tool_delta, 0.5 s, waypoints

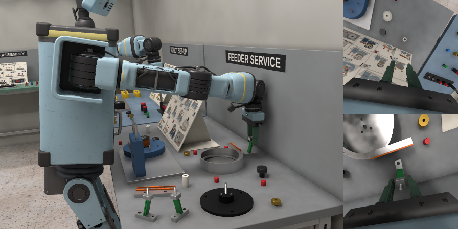R 295 430 1215, -1 100 0, -17 0 99, 34. L -97 253 1612, 0 100 0, -40 0 92, 31. Base. Camera 494, -2 24 97, 100 6 0

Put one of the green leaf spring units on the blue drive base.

R500500494500500500466 L500500500
